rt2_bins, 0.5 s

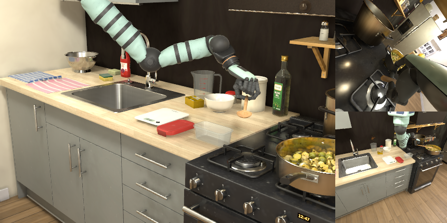R 635 11 1110, 4 -22 -97, 95 -29 11, 0, tips 15 36 107, 22 55 109, 5 45 62, -12 43 55, -28 40 51. Base. Camera 792 -1499 1530, -28 91 -30, 96 29 0

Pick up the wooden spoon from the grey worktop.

0 128 128 128 128 128 128 255 128 128 128 128 128 128 128 128 128 128 128 128 128 128 128 168 7 170
